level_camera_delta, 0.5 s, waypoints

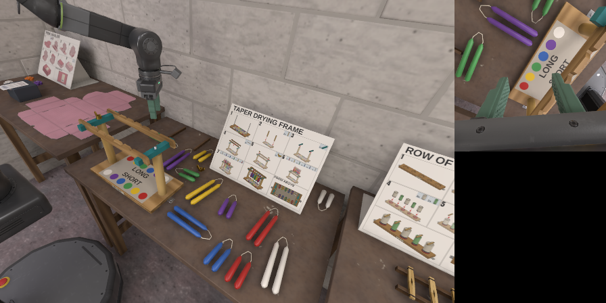R -233 374 700, 0 100 0, 5 0 -100, 54. Base. Camera 649, 5 61 79, 100 -8 0

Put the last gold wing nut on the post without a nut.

R591599498500436499500 B500500500
